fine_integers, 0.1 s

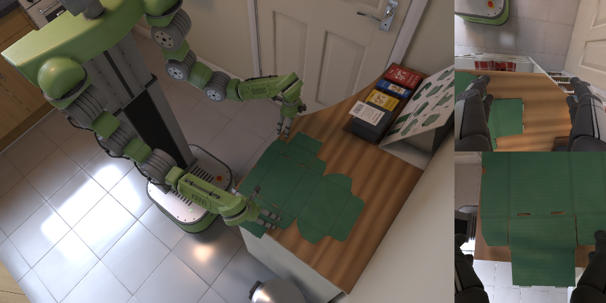R 585 -36 826, -8 40 -91, 100 7 -6, 126, tips 18 -100 127, 18 101 129, -18 101 129, -18 -101 129. L 480 368 840, -1 12 -99, -7 99 12, 126, tips 18 74 147, 18 -74 147, -18 -74 147, -18 74 147. Base. Camera 903 -319 1962, -42 31 -85, 76 64 -14
58523,-3579,82611,-19077,-20176,-3419,12610,1842,-10013,12738,1842,10132,12922,-1842,10132,12922,-1842,-10135,12920,47995,36802,83996,1029,-31287,-1851,12610,1842,7396,14660,1842,-7402,14657,-1842,-7400,14658,-1842,7402,14657,0,0,0

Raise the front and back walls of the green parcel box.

58372,-3455,80794,-19116,-20199,-3499,12610,1842,-10080,12674,1842,10200,12888,-1842,10200,12888,-1842,-10201,12888,48236,36637,82242,1031,-31360,-1883,12610,1842,7400,14657,1842,-7409,14653,-1842,-7409,14653,-1842,7408,14653,2,1,0
